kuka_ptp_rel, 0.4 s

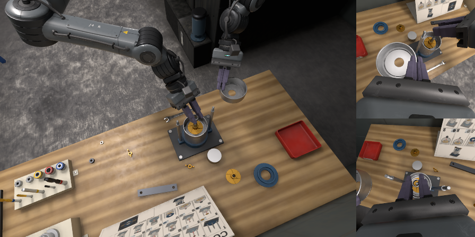R joints 98 29 -107 98 -48 -25 -45, 625 -61 215, 61 22 -76, 34 -94 0, 20. L joints 92 41 -96 113 -51 -23 -60, 557 67 238, 53 -37 -76, -57 -82 0, 5. Torso joints 456. Base. Camera 884 -183 821, -42 9 -90, 36 93 -7

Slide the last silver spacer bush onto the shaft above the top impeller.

R: PTP_REL {A1 -0.88, A2 0.01, A3 -0.43, A4 -0.27, A5 1.02, A6 -0.59, A7 -0.68}
R: GRIP(0.0)
L: GRIP(0.0)
